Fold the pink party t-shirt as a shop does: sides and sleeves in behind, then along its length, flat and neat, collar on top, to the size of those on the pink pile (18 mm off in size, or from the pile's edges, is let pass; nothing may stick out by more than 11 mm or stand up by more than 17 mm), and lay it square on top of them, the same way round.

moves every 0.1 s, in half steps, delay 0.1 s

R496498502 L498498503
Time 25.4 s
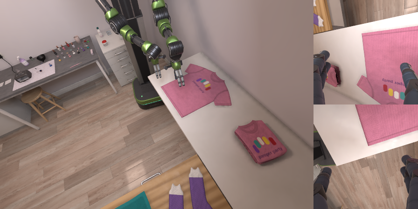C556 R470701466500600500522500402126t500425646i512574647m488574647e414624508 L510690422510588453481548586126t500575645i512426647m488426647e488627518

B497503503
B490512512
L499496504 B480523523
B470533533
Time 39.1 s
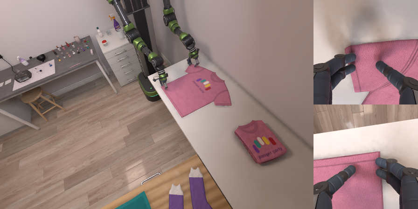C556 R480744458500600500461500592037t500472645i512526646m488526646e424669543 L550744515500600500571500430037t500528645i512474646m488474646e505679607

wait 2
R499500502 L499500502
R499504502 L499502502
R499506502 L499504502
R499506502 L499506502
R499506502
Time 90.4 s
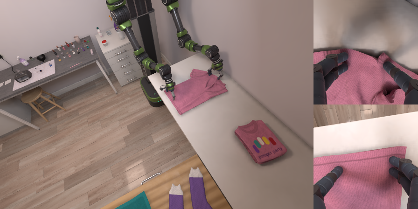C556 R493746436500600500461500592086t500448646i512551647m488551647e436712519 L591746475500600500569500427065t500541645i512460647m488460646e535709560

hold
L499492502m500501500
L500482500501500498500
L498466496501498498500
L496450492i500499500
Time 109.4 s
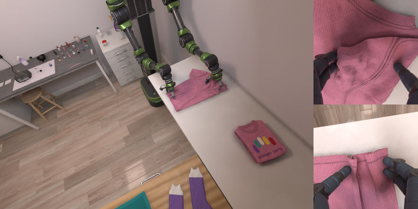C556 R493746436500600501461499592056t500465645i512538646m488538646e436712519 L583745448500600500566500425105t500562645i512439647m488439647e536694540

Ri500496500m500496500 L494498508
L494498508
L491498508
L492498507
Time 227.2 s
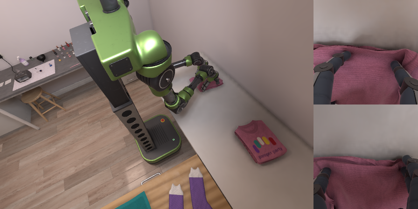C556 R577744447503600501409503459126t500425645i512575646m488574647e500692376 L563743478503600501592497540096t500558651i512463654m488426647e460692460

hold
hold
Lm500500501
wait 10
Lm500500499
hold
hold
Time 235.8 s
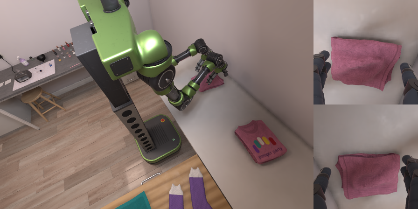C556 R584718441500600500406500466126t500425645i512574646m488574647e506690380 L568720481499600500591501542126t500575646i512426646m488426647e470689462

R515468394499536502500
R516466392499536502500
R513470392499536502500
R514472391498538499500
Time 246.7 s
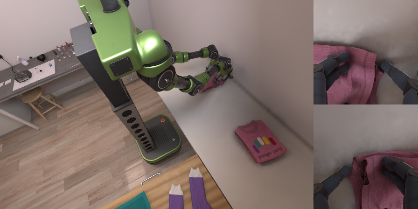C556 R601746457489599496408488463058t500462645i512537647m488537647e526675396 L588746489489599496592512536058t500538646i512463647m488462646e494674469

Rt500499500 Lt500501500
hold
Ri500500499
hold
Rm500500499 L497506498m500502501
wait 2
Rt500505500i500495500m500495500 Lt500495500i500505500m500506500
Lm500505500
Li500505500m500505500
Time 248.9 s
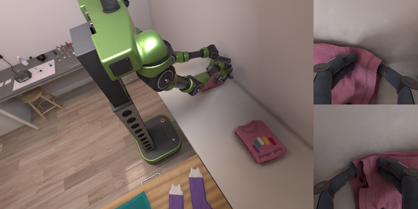C556 R601746457488599496408488463035t500477645i512528647m488532646e527675397 L588746489488599495592513536032t500522646i512476647m488472647e495673469

Rt500504500i500494499 Lt500494500i500507500m500506500
Rt500504500 Lt500494500i500507500m500506500
Rt500504500i500499499 Lt500494500i500507499
Rt500504500 L498506499t500494500i500508499m500506500
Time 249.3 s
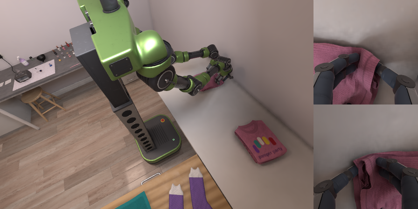C556 R601746457488599496408488463030t500482645i512526647m488531646e527675397 L588746489488599495592513536021t500516646i512480648m488475647e495673469

Rt500505500 Lt500494500i500508499
Rt500505500i500501500 Lt500493499i500504499m500506500
Rt500505500 Lt500493499i500502499m500506500
Rt500505500 Lt500493499m500501500
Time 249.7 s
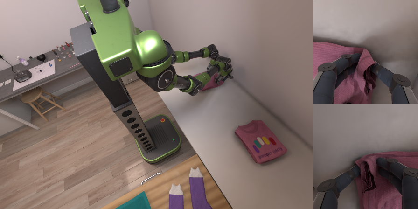C556 R601746457488599496408488463026t500487645i512528646m488532646e527675397 L588746489488599495592513536013t500510646i512483648m488478647e495673469

Rt500505500 L497506500t500494499m500501499
Rt500505500 Lt500498499i500503499m500504499
Rt500505500 Lt500487493i500513495m500514496
Rt500505500i500501500 Lt500476484i500523490m500524491
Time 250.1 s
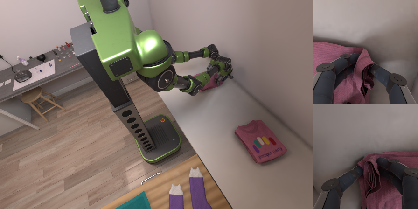C556 R601746457488599496408488463021t500492646i512528646m488532646e527675397 L588746489488599495592513536009t500506646i512482647m488477647e495673469

Rt500506499 Lt500470477i500529486m500530487
Rt500507496i500495499m500494499 Lt500471479m500527488
Rt500518489i500483496m500484496 Lt500472480
Rt500526481i500474492m500474493 L498506499m500526489
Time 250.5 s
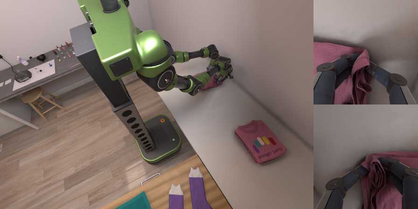C556 R601746457488599496408488463017t500496646i512529646m488532646e527675397 L588746489488599495592513536003t500502643i512484646m488481646e495674469

Rt500525481i500474491m500474492
Rt500522484m500476493 L498508499
hold
L497506500
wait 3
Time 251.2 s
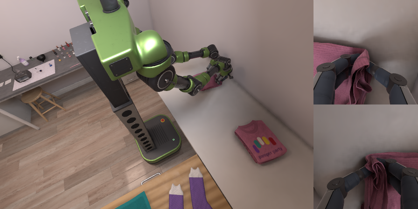C556 R601746457488599496408488463004t500504641i512524645m488526645e526675397 L588746489488599495592513536003t500502644i512484646m488481646e495673469

hold
L496508499
hold
hold
L498506499
hold
hold
L497508500
hold
hold
L497506500
hold
hold
hold
hold
hold
L497508498
hold
hold
L497506500
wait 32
R498500499 L497502498500500497500
R498494499500500497500 L496496499
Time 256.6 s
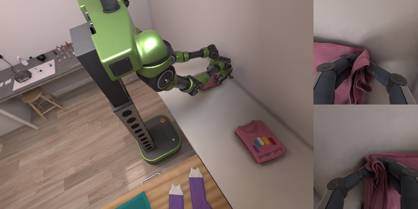C556 R601746457488599496408488463004t500504641i512524645m488526645e527675397 L588746489488599495592513536003t500502644i512484646m488481645e495673469

R498486499501500496500 L496488499501500496500
R497476498502502494500i500477492m500477493 L496480499502500494500
R495468496502502494500 L494470498503500492500
R492464497502500494500i500477492 L492464497503500492500
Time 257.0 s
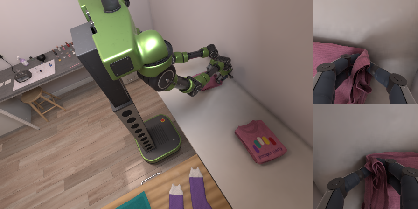C556 R601744457490599496408489463003t500504641i512523645m488526645e525677396 L588744489490599495592511536003t500502643i512484646m488481645e493675469

R492462497502500494500 L491462496502500494500
R491462496502500494500 L491462496502500494500
R491462496502500494500 L489464494502500494500
R489464494503500492500 L488464496503500492500
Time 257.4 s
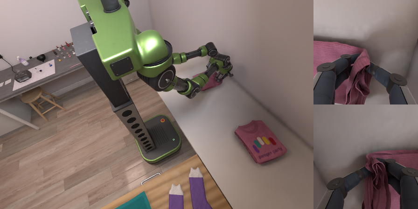C556 R600738457493600498407493464003t500504641i512523645m488525645e522679394 L587738489494600497593507536003t500502644i512484646m488481645e489678468

R485466494502500494500 L486464495
R483466492502500494500 L485466494504500495500
R483468492502500494500 L483468492504500495500
R485472494502500494500 L483472492502500494500
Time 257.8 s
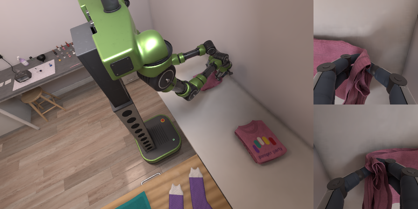C556 R598732456497600499407497463003t500503641i512523645m488525645e519682392 L585732488497600498593503536003t500502644i512484646m488481645e485681467

R486476495 L486476495502500494500
R489484494t500523483 L489484494
R492490497501500498500 L492490497
hold
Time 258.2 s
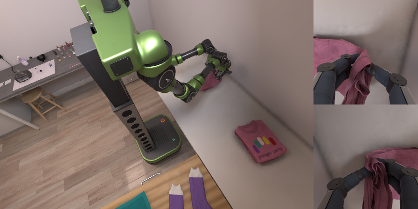C556 R596728455500600500407500463003t500503641i512523645m488525645e516683390 L583728487501600500593500537003t500502644i512484646m488481645e481683466

R498498499
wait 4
R500498497
hold
hold
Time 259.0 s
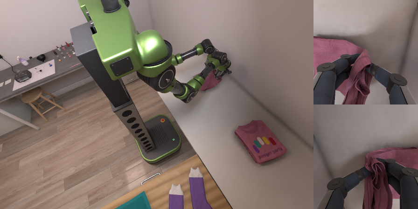C556 R596727455500600500407500463003t500503641i512523645m488525645e516684390 L582728487500600500593500537003t500502644i512484646m488481645e481683466

hold
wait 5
R496494499501500496500 L498494499502500497500
R494490498502500491500 L497490498503500492500
R491484498504500488500 L495484496507500488500
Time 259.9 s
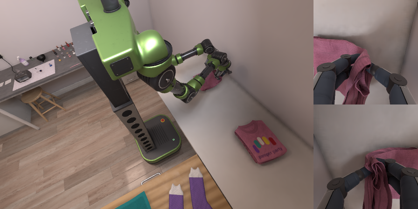C556 R596727455501600500407501463003t500503641i512523645m488525645e516684389 L583727487501600500593499537003t500502644i512484646m488481645e481684466

R490480497506500485500 L491478496508500483500
R489472494508500479500i500477492 L491472496508500479500
R488470493509500474500 L489468494509500474500
R489464494512500471500m500477493 L489466494512500471500
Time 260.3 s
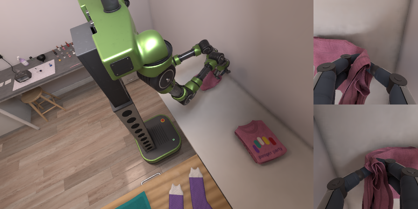C556 R595724454510599503407510464003t500503641i512522645m488525645e512686387 L582724487510599504593489536003t500503644i512484646m488482645e476686464

R488464496513500470500 L489464494513500470500
R489462494513500470500 L490462497514500468500
R491462496512500467500 L491462496512502467500
R492462497512500467500t500524482 L491460496512502467500i500527488
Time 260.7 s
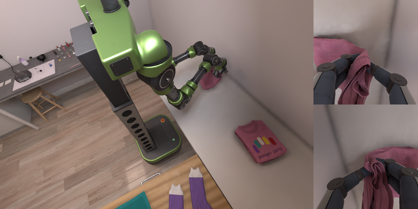C556 R593718454527596510411529465003t500503642i512522645m488524645e504690381 L581718486527596511589471535003t500503644i512485646m488482645e467690462

R492462497512500467500 L491460496512500467500
R494460495512500467500 L492460497512500467500
R494460495514500465500i500477492m500478492 L495460496514500465500
R494458495514500465500t500525482 L495458496514500465500
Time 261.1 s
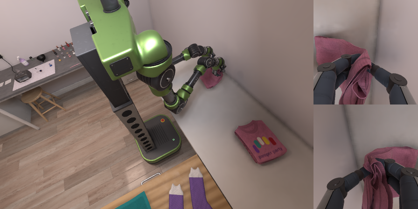C556 R593712454543589516417546467003t500503642i512522645m488524645e498693376 L580712486543589517583454532002t500503644i512485646m488482645e457693460

R494458495514502465500 L494460495515500466500m500525490
R494460495515502466500 L495460494514500468500
R494464495514500468500m500478492 L496462495514502468500
R496464495513500470500t500526481 L496464495511502468500
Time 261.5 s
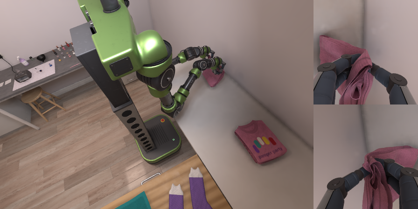C556 R592704453562575523430566473003t500502642i512521645m488524645e492695370 L580704486562575524570434527002t500503644i512485646m488483645e450695459

R496466495510500470500 L498466496511502468500
R496468495510502473500 L498468496512502471500
R495470494510502473500 L499470494510502473500
R495472494509504474500 L500472493509504474500
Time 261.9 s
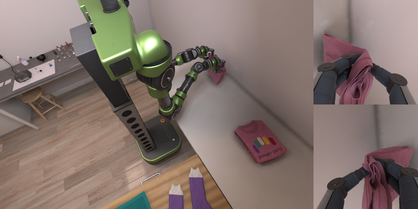C556 R592699452573563527441578477003t500502643i512521645m488523645e489695366 L580699485573563528559422522002t500504644i512486646m488483645e444696458

R494472491508504476500 L502472491508506476500
R494472485508508479500 L504470488506512479500
R494468478508512483500 L508468486503518482500
R493468472508514486500 L512468481504522485500
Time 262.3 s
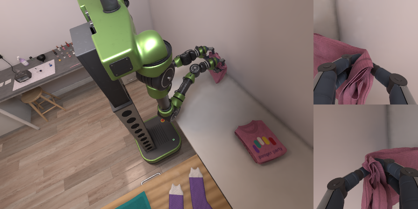C556 R592694451582550529453586483003t500502643i512521645m488523645e487696364 L581694484582550529547413516002t500504644i512486646m488483645e441696458

R493468470507514488500 L514468478502524487500
R492472467506516489500 L516472475501528488500
R492474464504518491500 L520472473500530490500
R492478464504520491500m500478493 L522476471498530489500
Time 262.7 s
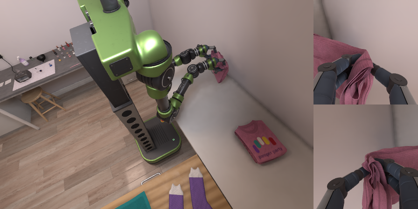C556 R591688446588541523460591491003t500502643i512520645m488523645e485696362 L584688480590541516540409508002t500504644i512486646m488483645e442696458

R493480462504522491500 L524478468498532489500
R492484461503522492500 L524480465497532490500
R493486462503520492500t500527480i500478491 L522484467498532493500
R493490472 L514488475498522496500
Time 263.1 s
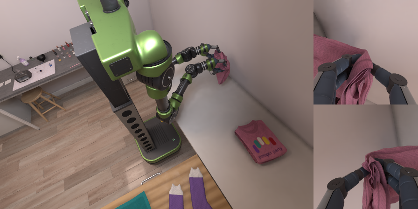C556 R590685440592537514463593497003t500502643i512520645m488523645e484696361 L587685475593537501537407503002t500504644i512486646m488483645e446695459

L505492486500512497500
L499498494
L498498499
hold
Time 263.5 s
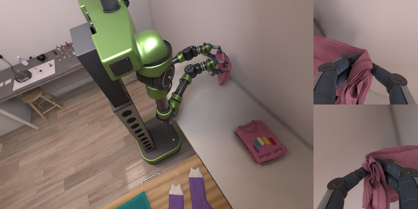C556 R589683436594534508466594500003t500502643i512520645m488523645e484696361 L590683471593535489535406499002t500504644i512486646m488483645e448695460

hold
hold
hold
hold
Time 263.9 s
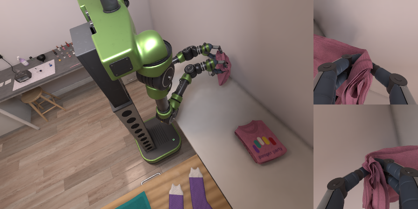C556 R589683436594534508466594500003t500502643i512520645m488523645e484696361 L590683471593534489535406499002t500504644i512486646m488483645e448695460

R497496490502508501500 L507494490500512500500
R494496481502516501500 L516492482497524500500
R491494478503520502500 L522492477496532502500
R490496477502520501500 L522494477498534503500
